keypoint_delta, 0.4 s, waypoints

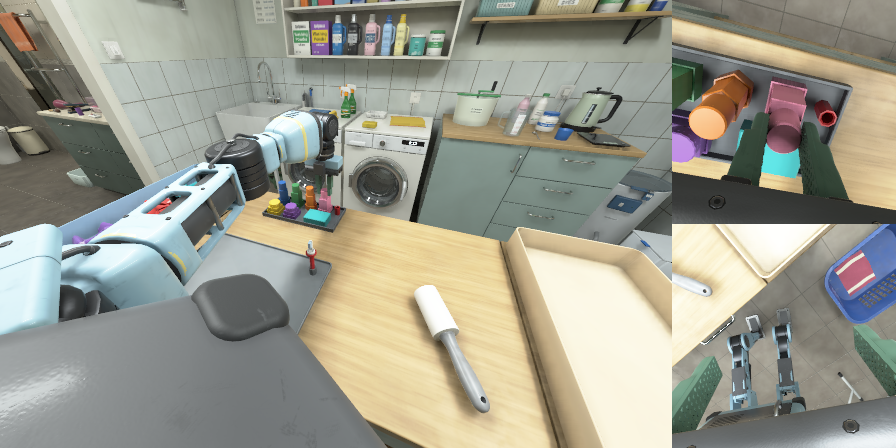R 327 127 -44, 0 100 0, 68 0 -73, 110. L -38 381 669, 0 100 0, 94 0 -35, 26. Base. Head 47 38. Camera 470, 0 62 79, 100 0 0

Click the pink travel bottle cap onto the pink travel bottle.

R500500500 L500510500477500510524500493 B500500500
